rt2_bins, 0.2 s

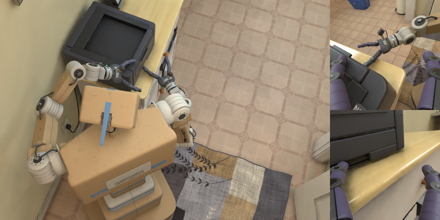R 445 -407 729, 100 7 2, 7 -98 -19, 126, tips 0 -73 147, 0 74 147. L 339 -244 903, -14 -84 -53, -95 27 -17, 126, tips 0 74 146, 0 -75 146. Camera -456 103 2485, 33 -23 -92, -45 -89 5

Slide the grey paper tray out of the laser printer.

0 128 128 130 128 125 127 0 128 127 128 128 128 128 128 128 128 128 128 128 0 128 128 128 128 128 128
